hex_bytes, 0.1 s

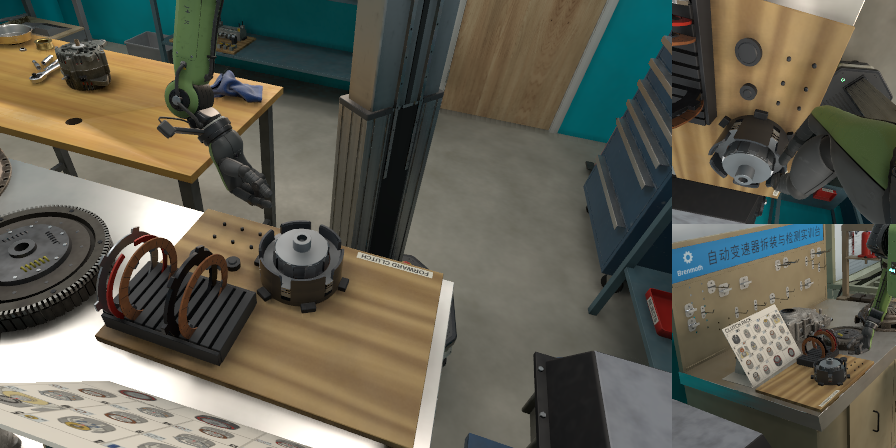R -95 483 609, 79 13 -60, -2 98 19, 5, tips 15 33 124, 15 62 125, 6 43 71, -10 41 65. Base. Camera 617, 5 66 75, 100 -7 0

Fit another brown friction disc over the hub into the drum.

7F97EC7F680A7E97FEF40800800800800800800800800800800800800800800800
